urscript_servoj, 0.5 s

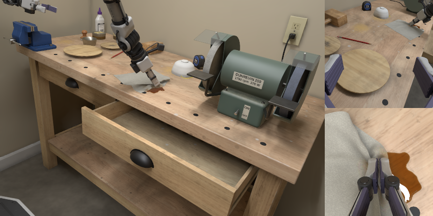R joints 116 7 86 76 16 123, 717 -359 900, 51 -28 -82, -50 -87 -1, 2. L joints 125 32 87 74 -66 43, 664 281 1085, 46 -87 -19, -87 -48 11, 96. Torso joints 690. Camera -99 -971 1313, 73 50 -46, 61 -79 10
servoj([2.0199, 0.1170, 1.4959, 1.3302, 0.2791, 2.1400]) # right
rq_move(250) # right
servoj([2.1823, 0.5531, 1.5209, 1.2973, -1.1575, 0.7559]) # left
rq_move(0) # left
set_torso([0.690])

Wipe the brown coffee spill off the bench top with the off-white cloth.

servoj([2.0170, 0.1962, 1.5027, 1.3069, 0.3856, 2.2307]) # right
rq_move(255) # right
servoj([2.1816, 0.5518, 1.5204, 1.2984, -1.1573, 0.7560]) # left
